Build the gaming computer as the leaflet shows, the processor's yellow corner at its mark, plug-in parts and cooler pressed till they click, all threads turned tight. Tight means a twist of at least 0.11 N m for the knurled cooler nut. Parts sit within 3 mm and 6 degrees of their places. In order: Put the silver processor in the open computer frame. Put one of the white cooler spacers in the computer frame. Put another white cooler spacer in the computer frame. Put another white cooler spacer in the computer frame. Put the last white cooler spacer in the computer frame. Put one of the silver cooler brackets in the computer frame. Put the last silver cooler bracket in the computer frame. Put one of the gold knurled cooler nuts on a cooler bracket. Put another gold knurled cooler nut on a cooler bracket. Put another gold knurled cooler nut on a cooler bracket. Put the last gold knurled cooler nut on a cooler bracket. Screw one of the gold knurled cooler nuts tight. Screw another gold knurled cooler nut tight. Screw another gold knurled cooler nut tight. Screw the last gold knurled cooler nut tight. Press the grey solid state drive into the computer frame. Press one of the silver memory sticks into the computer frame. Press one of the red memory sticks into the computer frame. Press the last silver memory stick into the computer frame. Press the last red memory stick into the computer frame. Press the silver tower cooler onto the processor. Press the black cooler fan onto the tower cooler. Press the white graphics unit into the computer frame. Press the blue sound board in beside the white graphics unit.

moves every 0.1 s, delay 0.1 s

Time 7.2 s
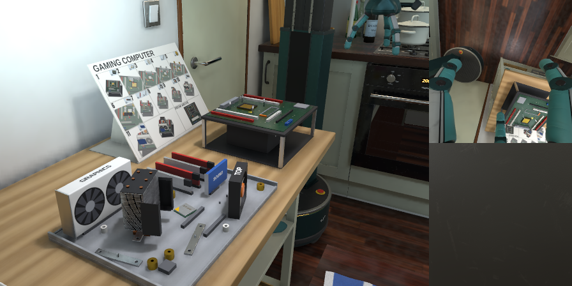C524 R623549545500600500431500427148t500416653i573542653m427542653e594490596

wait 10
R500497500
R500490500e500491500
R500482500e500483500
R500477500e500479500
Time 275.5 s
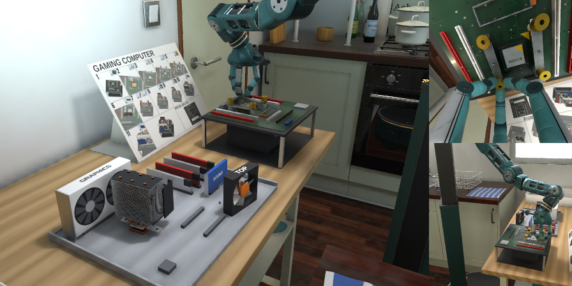C524 R520586543499600501400499492011t500485652i512507651m489506652e544513489

R500498497508555502500i486490491m516489489
R499498497510555500500i486490491m516489489
R499498497509555500500i486490491m517488489
R499498498506556503500t500516492i486490491m517488488
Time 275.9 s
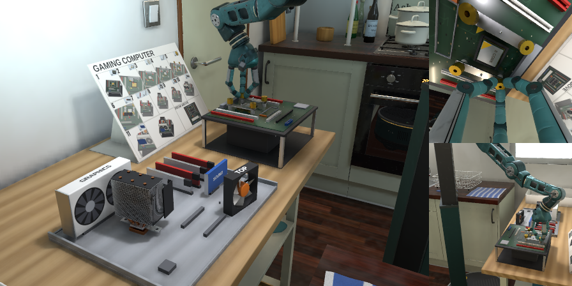C524 R520586543503599514425493566011t500485652i512507651m488507652e542506495

R499498499501556507500i486490491m517488488
R499499500497555510500i486490491m518487487
R500499500494554511500i485490491m518487487
R500499501492554510500i485490490m517487487
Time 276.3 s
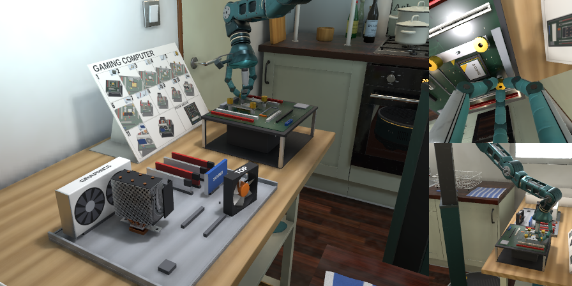C524 R521586542505599510496490599012t500486652i513507652m488507652e547505499

R499500501493555507500i485489490m517487488
R498500501496555504500i485489490m517487488
R498499500499556502500i485489490m516487488
R498499500501557501500i485489490m516487488
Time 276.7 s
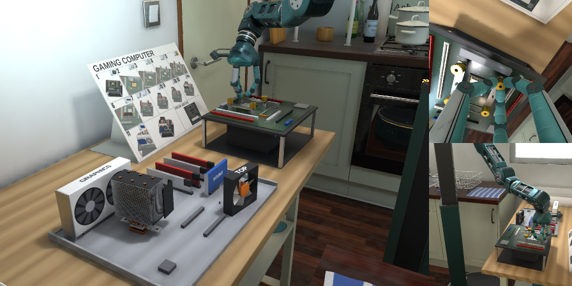C524 R521586542501600499568500573011t500486652i513507652m489506652e557512498

R498499500501557501500i485489490m516487488
R499499500502557501500i485489490m516487489
R499499500502557500500i485489490m516487489
R499499501502557500500i485489490m516487489
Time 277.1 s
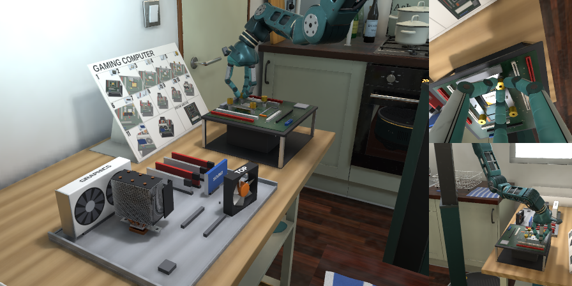C524 R521586542501600499600499501011t500486652i513507652m489506652e564526484

R499499501502557500500i485489490m515487489
R499499501502553500500i485489490m515487489
R499499501502534500500i485489490m515487489
Ri485489490m515487489
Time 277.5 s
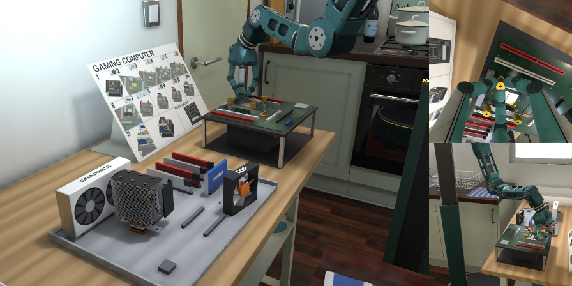C524 R520586542500600498573499431011t500486652i513507652m489506652e565532474

R500499501502502500500i485488490m515487489
Ri485488490m515487489
Rt500510495i491492494m510491493
Rt500503498i497497498m503497498
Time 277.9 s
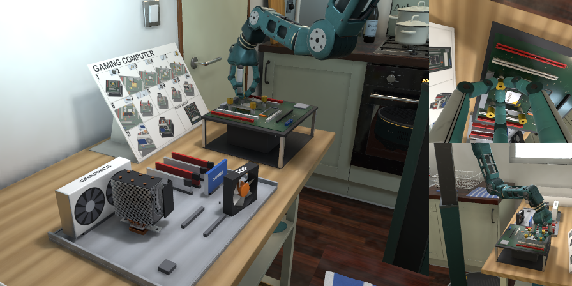C524 R520586542500600499569500428011t500486652i513507652m489506652e565533473

R500499501500499500500t500499500i501500500m499500500
R500499501500495500500t500499500
R500499501500490500500t500499500i501501500m499501500
R500500501500478500500t500498500i502501500m499501500
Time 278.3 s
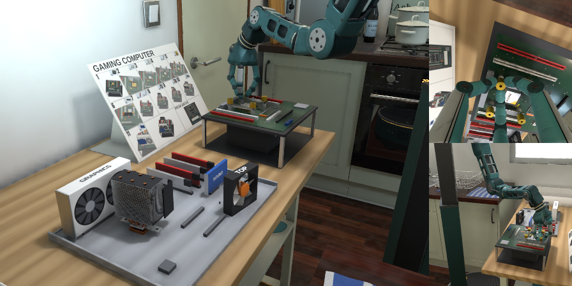C524 R520586542500600500573500432016t500484653i515509652m487507652e565533473

R500500500500465500500t500495500i505503500m494503500
R500501500500454500500t500493500i506504500m493504500
R501500501500448500500i504503500
R500500501500446500500
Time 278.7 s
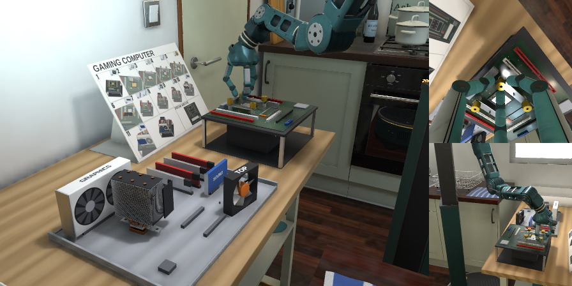C524 R520586542500600500598500478028t500478653i520511652m482511652e566531478

R500500500500446500500
R500500500500446500500
R500499501500445500500
R500499501500445500500
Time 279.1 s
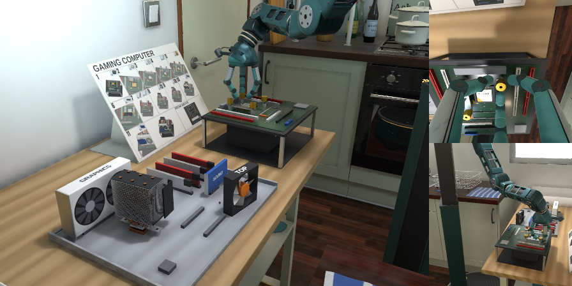C524 R520586542500600501584499553031t500476653i521512652m480512653e562522490

R500499500501446500500
R499499498504447497500
R499499497507447494500
R498499497509447490500
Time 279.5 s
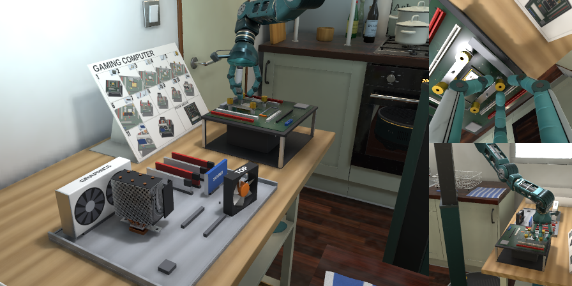C524 R520586543501600505523495597031t500476653i521512652m480512653e554508501

R498498498508448488500
R499499499503448491500
R500500500498447495500
R501500501494447498500
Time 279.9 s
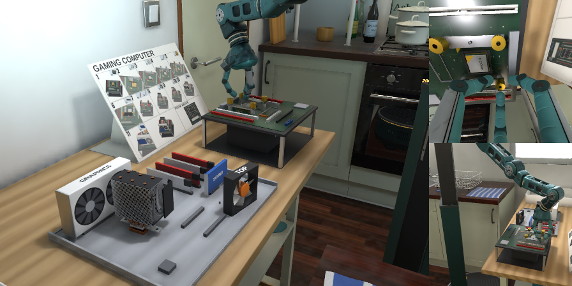C524 R520585542505599516448489585031t500476653i521512652m480512653e544505498

R501501501493447499500
R500500501492447498500
R500501500492447497500
R499501500494446497500
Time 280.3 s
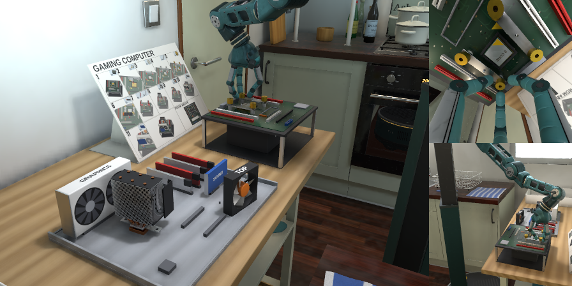C524 R520585543498600506403497526031t500476653i521512652m480512653e542507494

R499501499496446497500
R500501499499446498500
R501500499500446500500
R502500499500446500500
